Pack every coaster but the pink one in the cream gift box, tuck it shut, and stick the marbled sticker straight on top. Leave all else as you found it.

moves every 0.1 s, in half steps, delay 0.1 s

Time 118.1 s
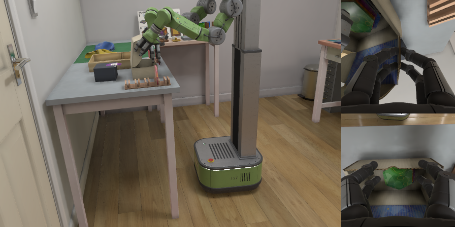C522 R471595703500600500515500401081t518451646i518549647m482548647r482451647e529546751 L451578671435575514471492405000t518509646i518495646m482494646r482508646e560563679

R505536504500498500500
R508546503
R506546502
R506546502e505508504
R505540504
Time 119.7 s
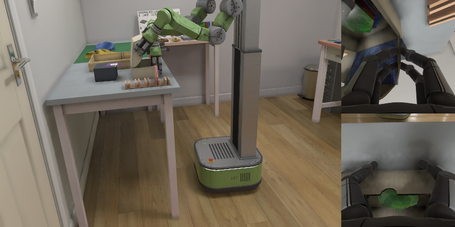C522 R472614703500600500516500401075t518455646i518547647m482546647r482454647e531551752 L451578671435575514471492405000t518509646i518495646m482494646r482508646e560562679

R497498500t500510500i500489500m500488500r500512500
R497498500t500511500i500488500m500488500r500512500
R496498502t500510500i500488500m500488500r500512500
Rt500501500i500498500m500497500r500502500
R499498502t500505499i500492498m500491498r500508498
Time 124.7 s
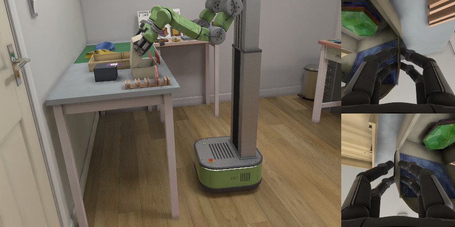C522 R441578733441575471551507414006t518484647i518506647m482513646r482491647e547559775 L451578671436575514471492405000t518509646i518495646m482494646r482508646e560562679

R506500495497514500500t500511496i500488493m500485494r500515492 L504498505502492501500
R506500495496514502500t500514494i500483490m500480491r500520489 L504498508502484501500
R509500491495520504500m500486493 L508498513503476502500r500481490
R511502491494526505500r500519490 L508498516505470504500
R515502489493528507500t500509496 L510500517507466507500
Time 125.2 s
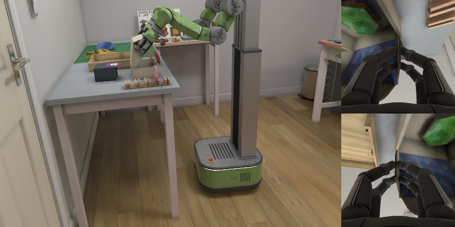C522 R442578732436573478537504407000t518489645i518503645m482506644r482492646e550560774 L452578672434575506484494401000t518509646i518495646m482495646r482508646e564563681

R515504489491530509500 L510502517506464509500
R519508491491528513500 L512504518506466512500
R519512494492524519500 L513506517507468515500
R524518498491516526500 L517512515504474522500
R524522500491510530500 L522516514502480528500
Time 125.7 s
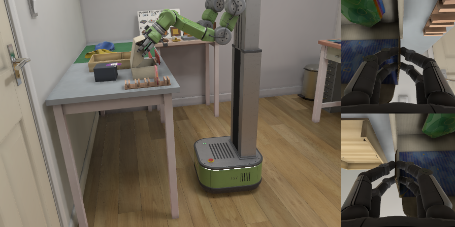C522 R446580730424564490513499401000t518489645i518503645m482507645r482492646e558563777 L454580676427568489515500401000t518509646i518495646m482494646r482508646e574564682

R525526503492504531500 L525520510498488533500
R524528505494500533500 L527524507496496536500
R521528505498496533500 L524526505493502537500
R520530507498494533500 L523528502491504536500
R517528507498494533500 L520528500490506535500
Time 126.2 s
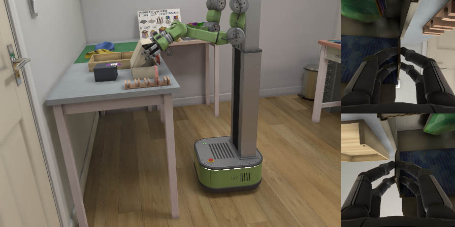C522 R451586730409540488512498401000t518489645i518503645m482507645r482493646e570566785 L459586677411542483520502402000t518509646i518495646m482494646r482508646e593565680

R515528506501492530500 L518528498489506532500
R511522505502494524500 L516522499490506527500
R506514505502496518500 L510518503493506520500
R505508504 L506510502
hold
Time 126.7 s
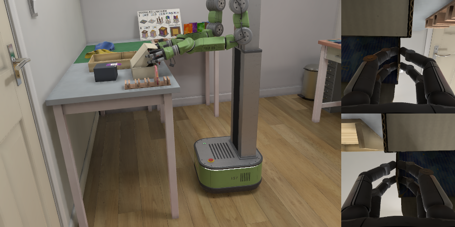C522 R454591731403520484517501401000t518490644i518505645m482506644r482492646e574568789 L463591678403520485515499401000t518509646i518495646m482494646r482508646e599565680

L501500498
hold
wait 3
R499496502
hold
hold
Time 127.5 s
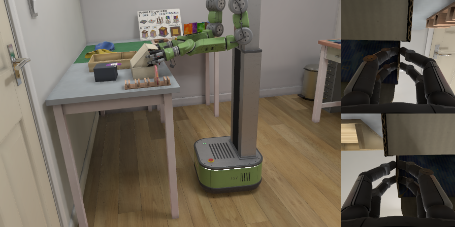C522 R454591731403520484517501401000t518490644i518505645m482506644r482492646e574568789 L463591678403519486515499401000t518509646i518495646m482494646r482508646e599565680

hold
Lt500494497i500509496m500510496r500490496
L504500498t500499500i500501500m500501500r500499500
R502498501 Lt500501500i500499500m500499500r500501500
L508500499t500502500i500499500m500499500r500501500
L528494503t500502499i500498499m500498499r500502499
L549486504498498499500t500503499i500498499m500498499r500502499
L562484493496496492500t500507500i500490499m500490499r500507500
